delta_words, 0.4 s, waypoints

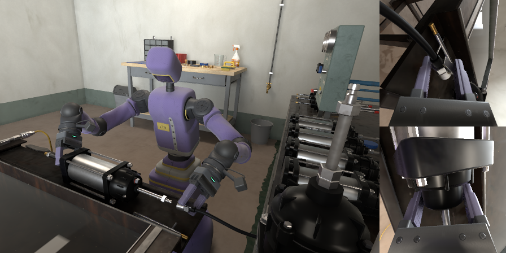R -369 364 624, 14 74 -66, -37 -57 -73, 52. L 10 364 442, -56 51 -65, -59 -80 -11, 31. Camera 408, 1 35 94, 100 -4 0

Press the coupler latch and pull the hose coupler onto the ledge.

R left 1 down 1 tipaway 0 close 10 L down 8 away 15 tipaway 13 ccw 2 tipright 12 close 31
